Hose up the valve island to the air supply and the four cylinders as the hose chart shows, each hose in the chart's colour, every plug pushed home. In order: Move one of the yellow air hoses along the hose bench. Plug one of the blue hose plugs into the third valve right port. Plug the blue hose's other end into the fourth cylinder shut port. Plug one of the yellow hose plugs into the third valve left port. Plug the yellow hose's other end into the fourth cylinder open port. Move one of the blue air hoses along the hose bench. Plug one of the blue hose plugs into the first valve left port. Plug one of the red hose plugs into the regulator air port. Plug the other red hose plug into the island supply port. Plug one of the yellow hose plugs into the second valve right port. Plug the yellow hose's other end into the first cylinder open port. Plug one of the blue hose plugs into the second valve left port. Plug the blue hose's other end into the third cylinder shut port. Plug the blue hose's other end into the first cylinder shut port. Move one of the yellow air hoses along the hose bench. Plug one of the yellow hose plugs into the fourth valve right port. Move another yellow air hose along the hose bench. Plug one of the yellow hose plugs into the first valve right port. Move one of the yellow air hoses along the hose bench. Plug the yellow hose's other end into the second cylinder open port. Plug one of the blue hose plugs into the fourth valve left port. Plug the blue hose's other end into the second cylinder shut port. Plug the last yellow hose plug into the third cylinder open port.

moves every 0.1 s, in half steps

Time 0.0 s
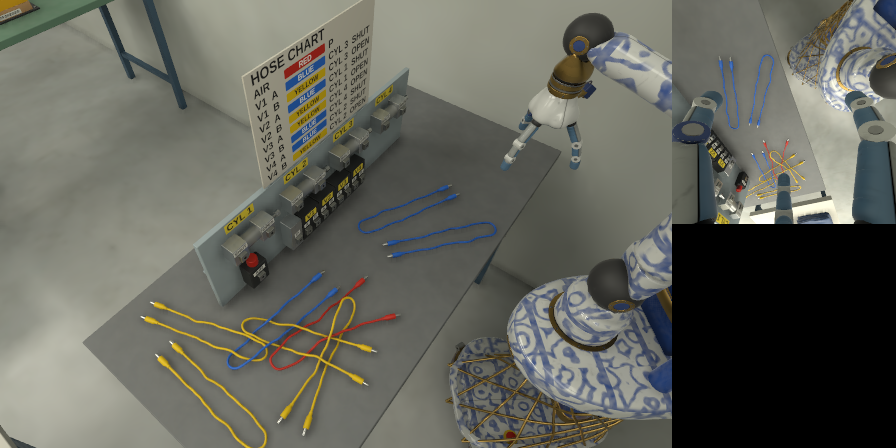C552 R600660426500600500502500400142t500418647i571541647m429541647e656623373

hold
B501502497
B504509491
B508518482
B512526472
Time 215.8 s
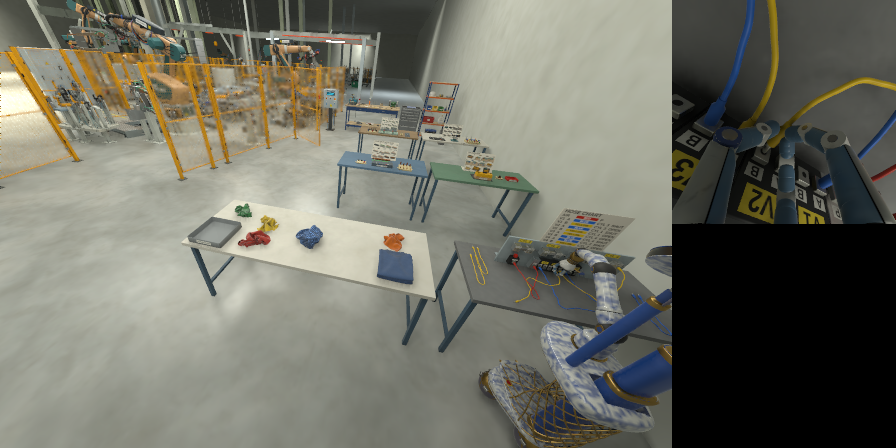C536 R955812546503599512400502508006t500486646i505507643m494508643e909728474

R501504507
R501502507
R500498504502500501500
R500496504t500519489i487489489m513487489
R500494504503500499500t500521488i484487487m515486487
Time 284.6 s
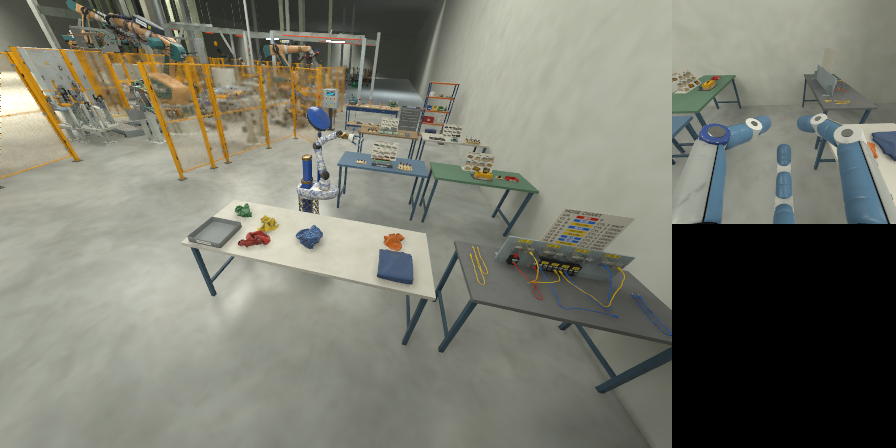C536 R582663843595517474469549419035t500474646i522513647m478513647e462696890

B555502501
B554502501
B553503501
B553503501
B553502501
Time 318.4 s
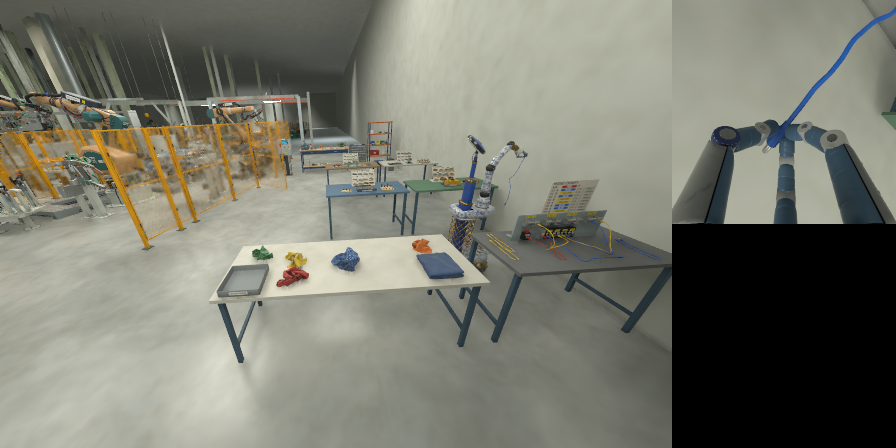C526 R999627928584553505486513598006t500484646i507506644m495507643e941655909

B486500500
B482500500
B479500500
B476500500
B472500500
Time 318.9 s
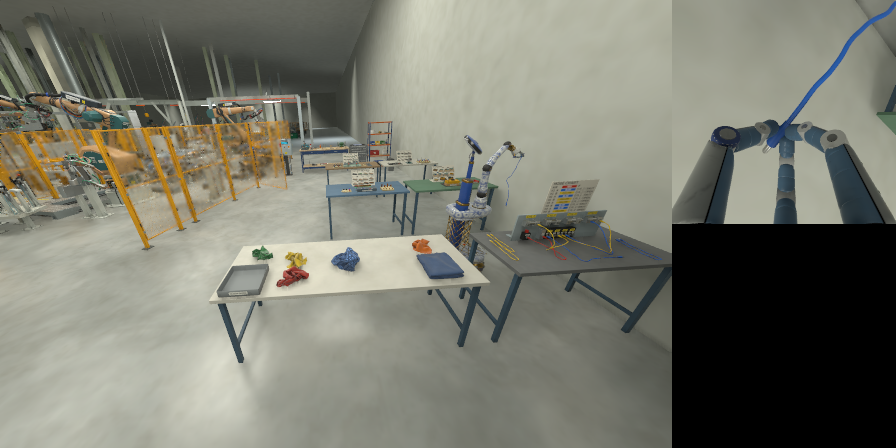C526 R999627927584553505486513598006t500484646i507506644m495507643e931655908

B468500500
B465500500
B462500500
B459500500
B456500500
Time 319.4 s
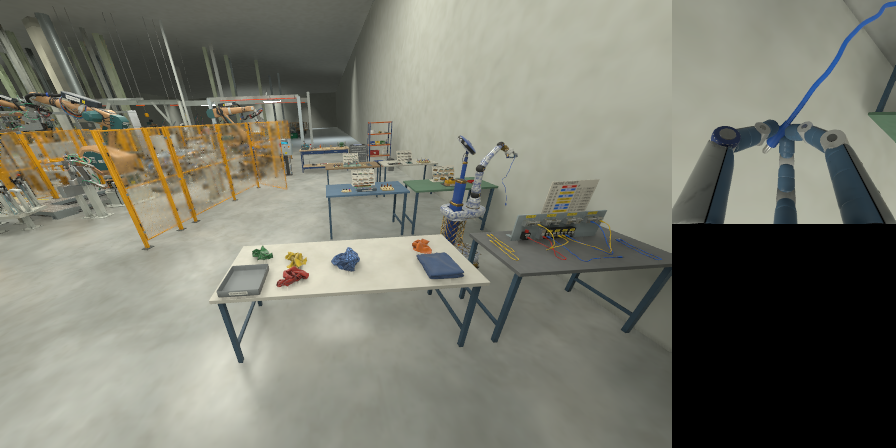C526 R999627926584553505486513598006t500484646i507506644m495507643e911655907

B452500500
B450500500
B446500500
B444500500
B442500500
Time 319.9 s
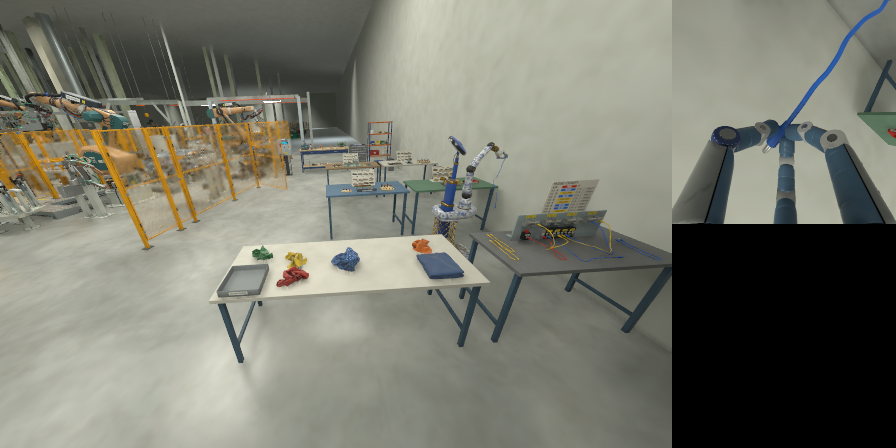C526 R984627924584553505486513598006t500484646i507506644m495507643e883655906

B441500501
B438500501
B435500500
B433500500
B431500500
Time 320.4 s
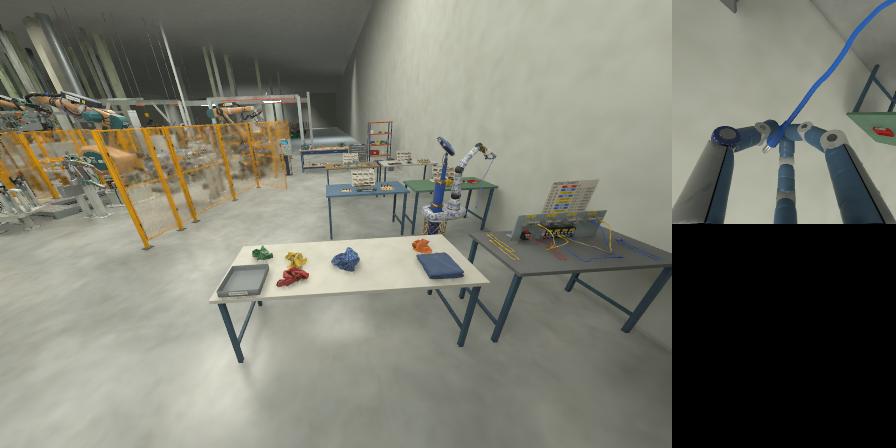C526 R949627922584553505486513598006t500484646i507506644m495507643e848655904

B430500500
B429500500
B428500501
B427500501
B427500500
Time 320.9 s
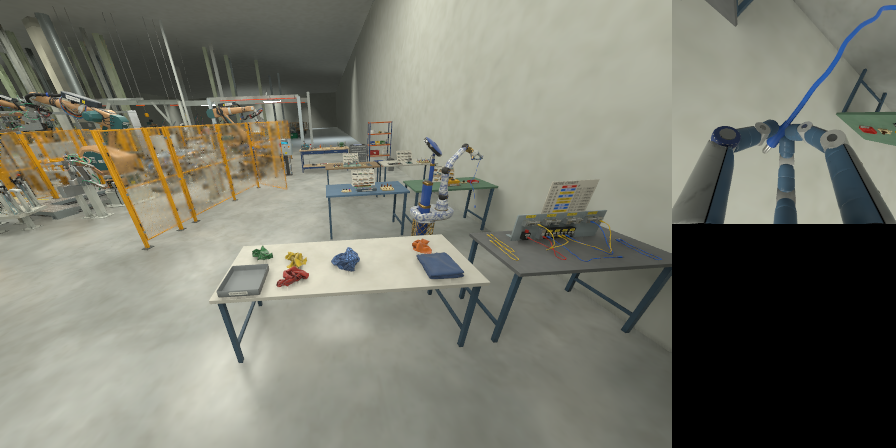C526 R909627920584553505486513598006t500484646i507506644m495507643e809655901

B425500500
B425500500
B424500500
B424500500
B423500501
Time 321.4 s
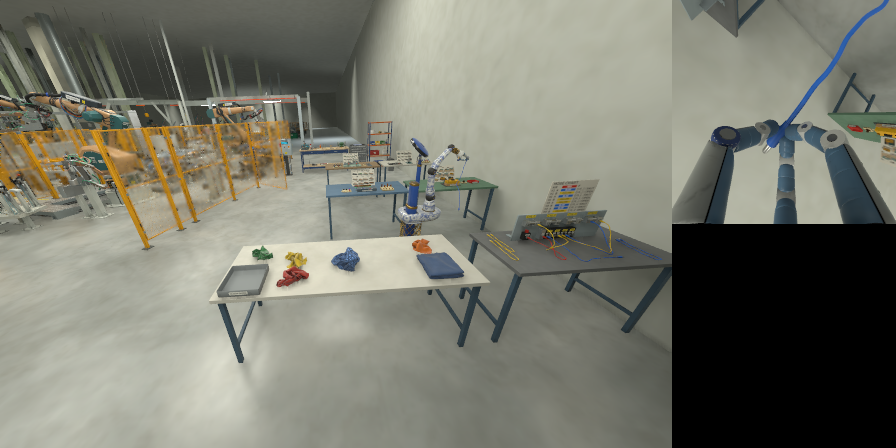C526 R868627917584553505486513598006t500484646i507506644m495507643e768655899

B424500501
B425500500
B425500500
B426500500
B427500500
